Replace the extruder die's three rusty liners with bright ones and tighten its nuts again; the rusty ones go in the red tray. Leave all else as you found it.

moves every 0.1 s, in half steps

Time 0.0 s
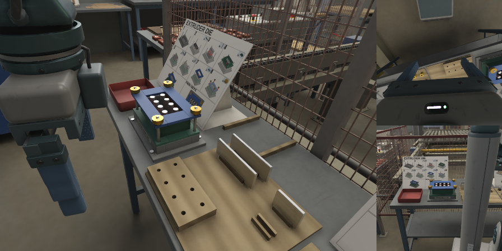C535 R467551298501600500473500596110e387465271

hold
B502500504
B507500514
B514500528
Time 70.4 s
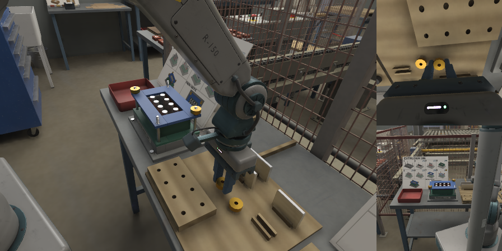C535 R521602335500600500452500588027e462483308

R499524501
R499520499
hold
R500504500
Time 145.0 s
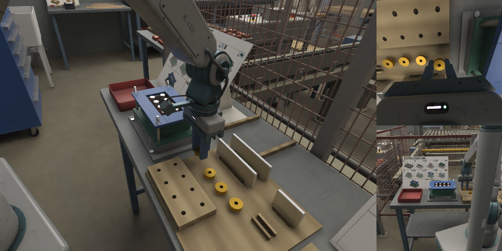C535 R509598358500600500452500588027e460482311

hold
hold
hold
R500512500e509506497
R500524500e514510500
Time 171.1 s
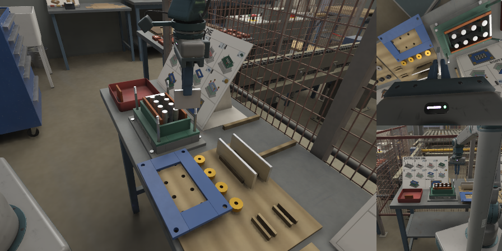C535 R497561374501600500476500597007e441472312

R438534559500442500500
R465546536500458503500
R487540515500478503500
R499522501500492500500
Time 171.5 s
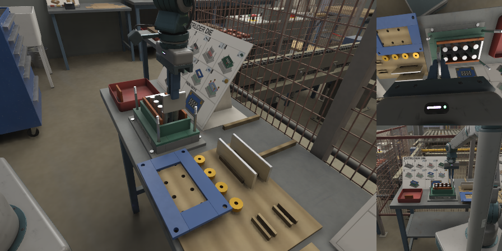C535 R490570381500600500453500588007e444474315

hold
hold
hold
hold
hold
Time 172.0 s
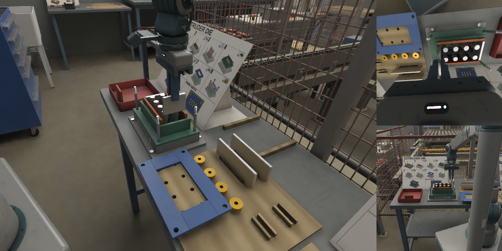C535 R490570381501600500452500588007e444474315

R499504499
R500512497501500501500
R500518497
R501520499
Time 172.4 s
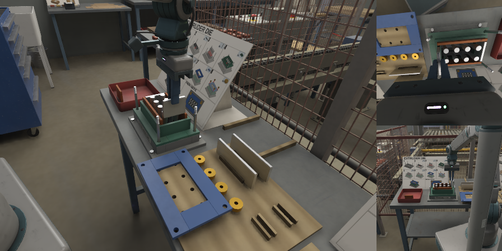C535 R490573380500600501452500588007e445474315

R500520500
R500522500
R500524500
R500524500
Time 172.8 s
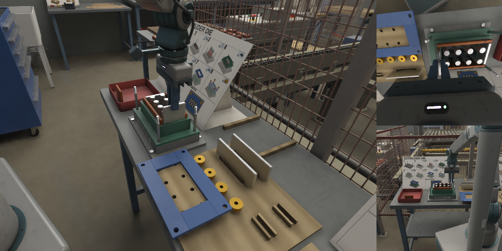C535 R490578380500600500452500588007e446475317

R500526500
R500530500
R501530499
R500526500
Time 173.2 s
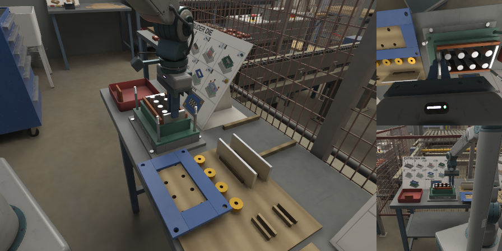C535 R490584380500600501452500588007e449477318

R500518500
R500512500
R500508500
R500506500
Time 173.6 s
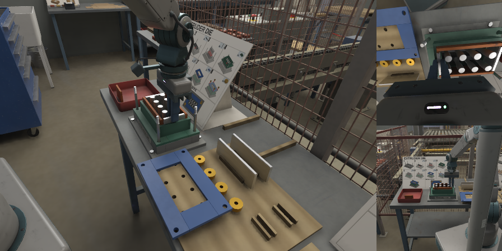C535 R490586380500600500452500588007e450478319

hold
hold
R500498500
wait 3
R500500500500500500515
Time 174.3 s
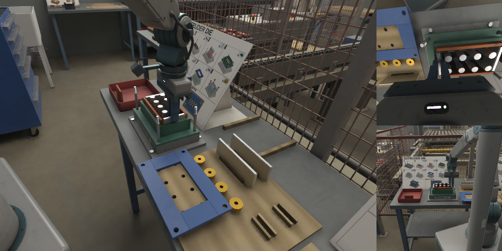C535 R490586380500600500452500588007e450478319

R500500500500500500504
R500494500
R500482500
R500468500500508500500
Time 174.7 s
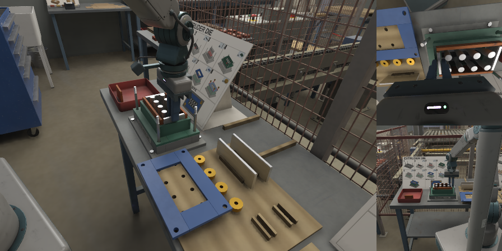C535 R490585380500600500452500588011e449477319

R499458501500526500500
R490458507500550500500
R477466514500576500500
R464478523499592501500
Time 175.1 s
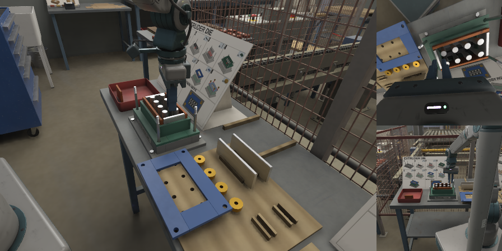C535 R488577381500600501482499598011e444474319

R454488530499600501500
R450494534500602500500
R450500531499604499500
R455506528500598500500
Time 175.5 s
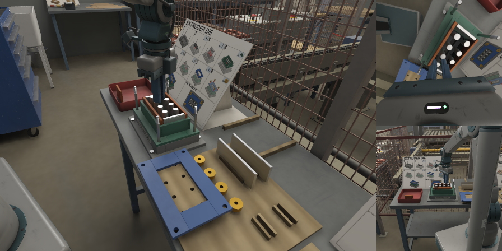C535 R479575388500600500549499587011e437473323

R467514520500586500500
R478518512500570500500e497502511
R489516505500550500500
R497514503500530500500
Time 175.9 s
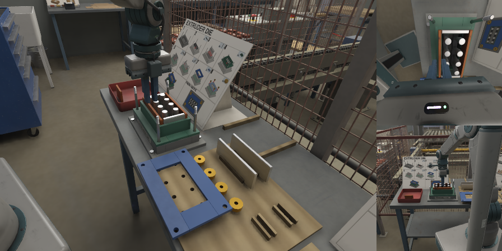C535 R474578391500600500585499553011e435473326

hold
R500502500500504500500
hold
hold
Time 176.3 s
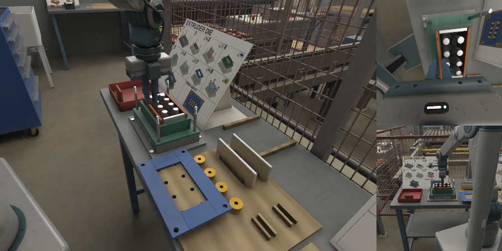C535 R474579391500600500588499547011e436474326

R500500500
R500504500500498500500
R497508500
R497512500
R497512500
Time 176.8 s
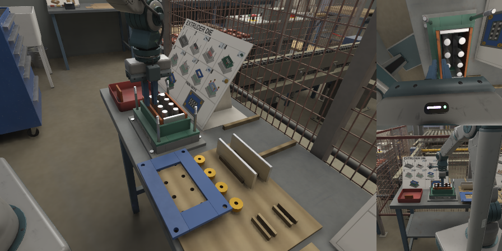C535 R473581391500600500588500548011e436474327

R500512500
R503510500
R504510502
R503512500
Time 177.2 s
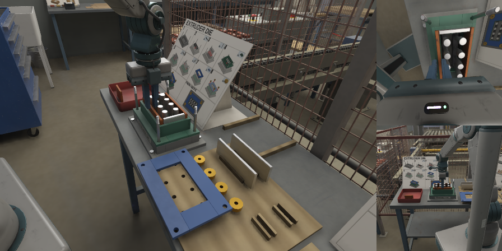C535 R474583391500600500588499548011e437474328

R501512501
R500512500
R500512500
R500512500
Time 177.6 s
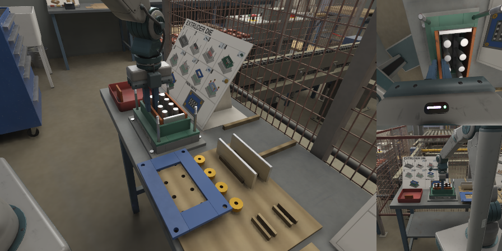C535 R474586391500600500588500548011e438475329

hold
hold
hold
R501500499500500500489
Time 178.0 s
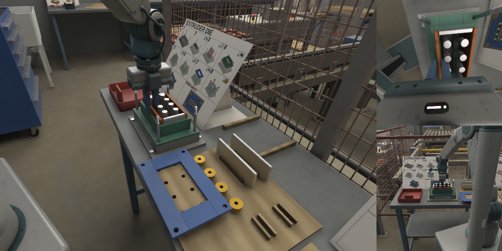C535 R474586391500600500588499548010e438475329

hold
hold
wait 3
R500482500
R500464500
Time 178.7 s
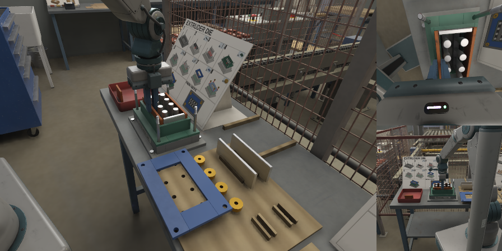C535 R474585391500600500588500548008e438475329

R500444500
R500432500
R500430500
R500430503
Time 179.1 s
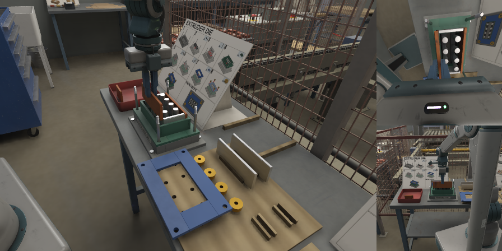C535 R474572391500600500588500548008e434472325

R493426510
R485420525
R465434556
R448456585
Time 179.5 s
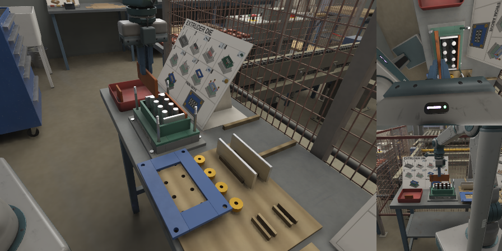C535 R469558398500600500588500548008e430471323

R438486606
R433502610500498500500
R432512608e516536573
R432514608
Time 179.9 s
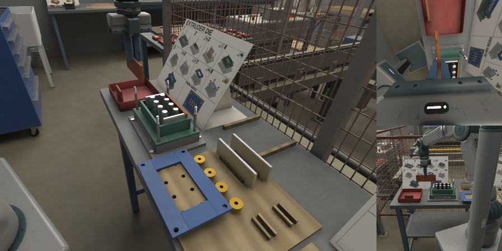C535 R456559420500600500587500548008e432476337

R435516609
R435520606
R441540597
R448564582
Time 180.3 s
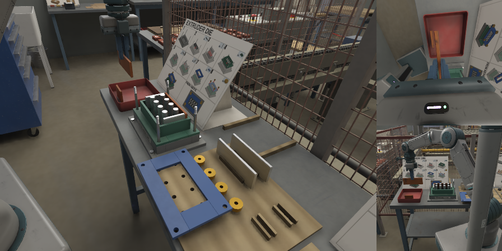C535 R443566441500600500587500548008e432487353

R466580557
R481582532
R493564513
R498542504
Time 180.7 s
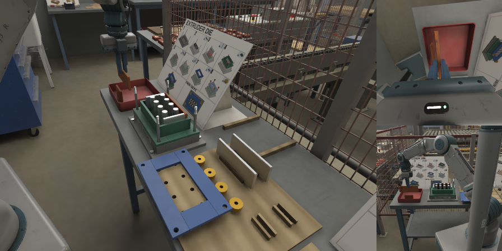C535 R439581447500600500587500549008e431495363

R500518500
hold
hold
hold
R504514499500502500500
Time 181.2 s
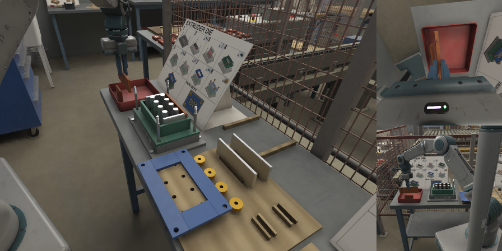C535 R439583447500600500587500549008e431496364

R506532497
R503548497500502500500e512516510
R501550499
R500542497
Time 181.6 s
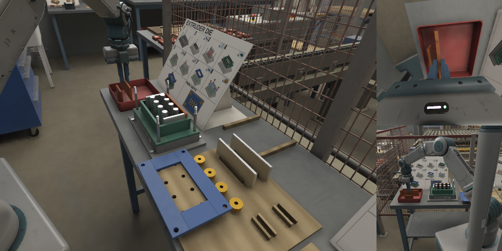C535 R440591447500600500588500547008e433498366

R500530500
R497520500
R499516499
R500510497
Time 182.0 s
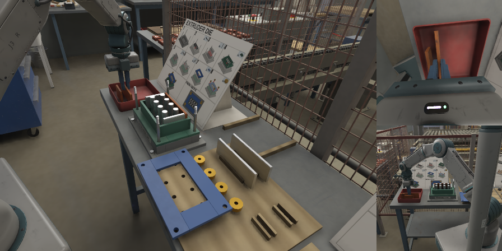C535 R440597447500600500588500548008e434500367

hold
R501502499
hold
hold
R500496500
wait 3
R500500500500500500514
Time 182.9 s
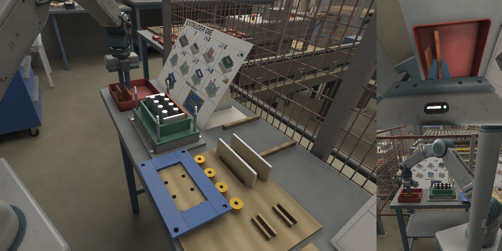C535 R440597447500600500588500548008e433500367

R500500500500500500510
hold
hold
R501494499
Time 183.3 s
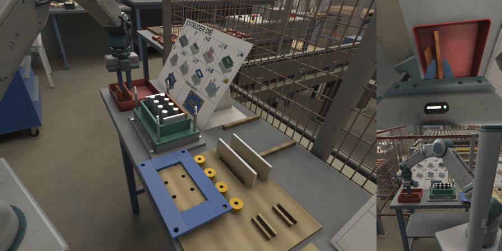C535 R440597447500600500588500548018e433501368

R501478499
R503454497
R504422493
R516402482
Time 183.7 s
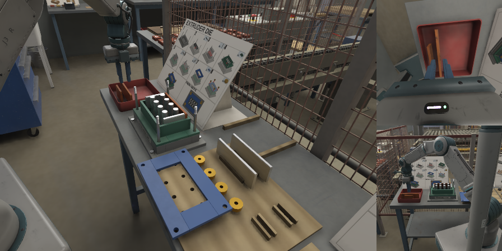C535 R441586446500600501588500547018e433497365

R535396464
R555412442500500500504
R576444423
R586476410e530460430
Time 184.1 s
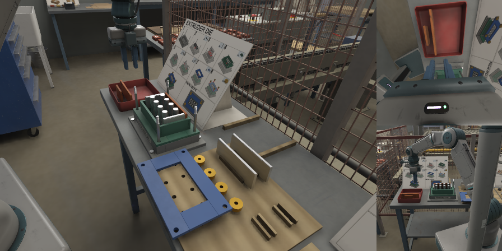C535 R453571434501600501588499548022e434487353

R593494406499500501497
R593498406
R592500405
R592500405
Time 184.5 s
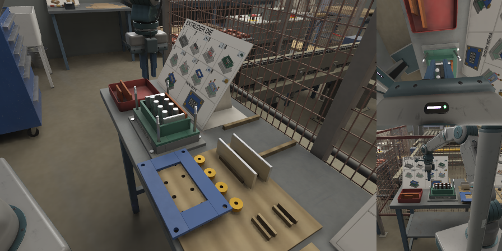C535 R471571415500600501588500548019e439481340

R593500404
R592500405
R593500406500500500505
R593500406e524494455
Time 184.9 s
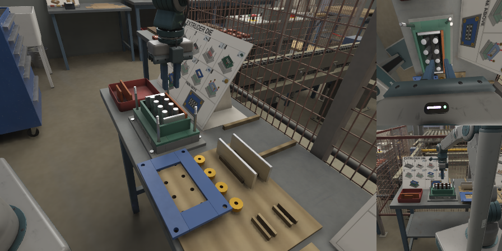C535 R490571396500600501588500548024e442478330

R595500405500500500497e528496457
R592500405e528498460
R592500408
R593500406
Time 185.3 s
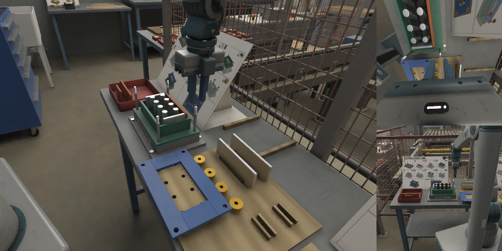C535 R508571377500600501588500548021e448477322

R595502405
R592510408
R586532413500500500504
R571558427
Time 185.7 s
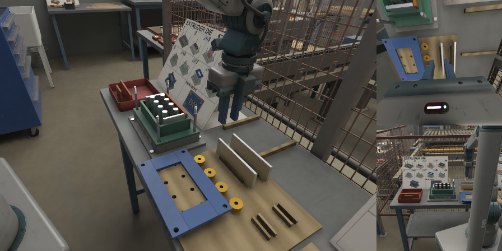C535 R526575359500600501588500548025e456480317

R549580450
R526580472500500497497e540528495
R510564490
R503538497
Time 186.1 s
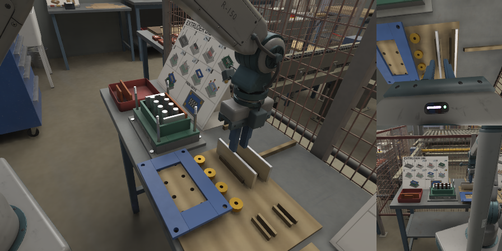C535 R531589354500600501588499548022e464486316

R500518500
R499506501
hold
hold
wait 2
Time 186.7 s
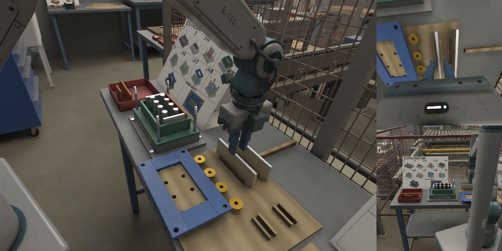C535 R531591354501600500588499548022e465487316

R499512499
R499524499499500501500
R499530499
R500524500
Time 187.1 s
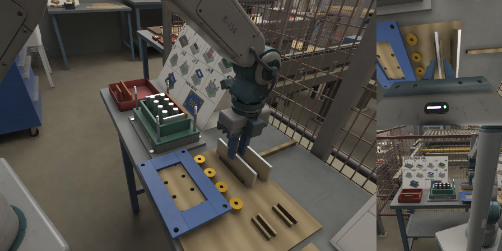C535 R531595354500600500588500548022e466488317

R499516499
hold
hold
R500498500500500500478
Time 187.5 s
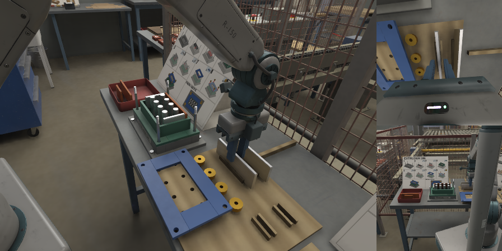C535 R531596354500600500588500548022e467489318

hold
hold
hold
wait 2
R500482500
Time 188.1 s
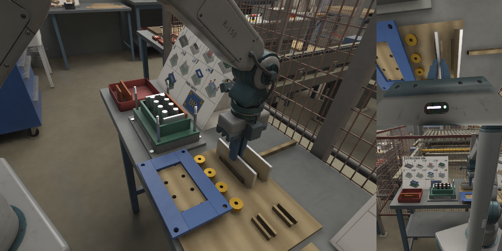C535 R531596354500600500588500548008e467489318

R500462500
R500440500
R496424501
R491402505
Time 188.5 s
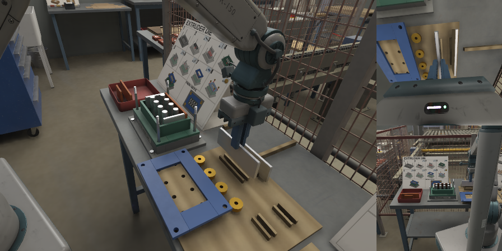C535 R531584354500600500588500548008e463485316

R483384514
R461382526e445462489
R441396539
R416426554
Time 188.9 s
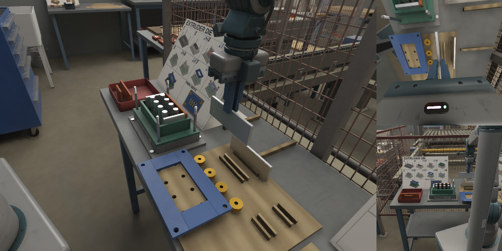C535 R522563359500600500588500548008e452478315

R401454567
R392474572
R389482572
R391484571
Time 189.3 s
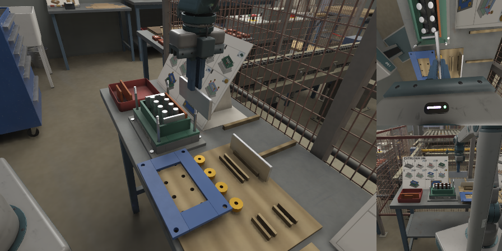C535 R500558374500600500588500548008e440473317

R389486572
R391494571
R396508568
R418536553500500500500
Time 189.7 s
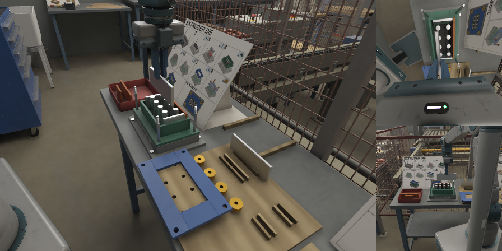C535 R479558388500600500588500548008e432471319

R444558537
R473560518e518510516
R490544507
R501520499
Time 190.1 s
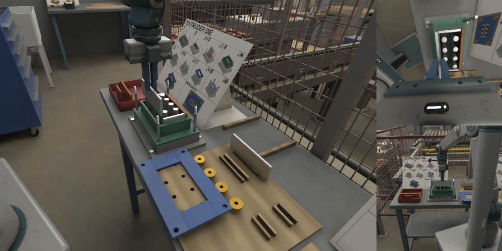C535 R474569391500600500588500548008e434472322

hold
hold
R499504499
R499512499
R497520497
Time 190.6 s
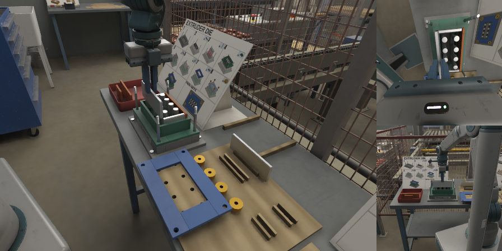C535 R474571391500600500588500548008e435472323

R499522499
R500522500
R500522500
R500526500
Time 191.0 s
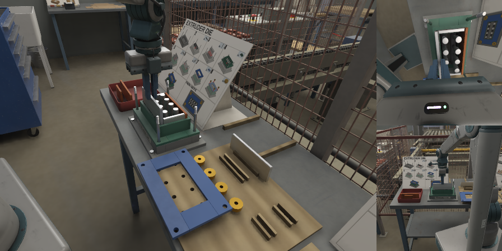C535 R474576391500600500588500548008e436473325

R499530499
R500530500
R500528500
R500520500
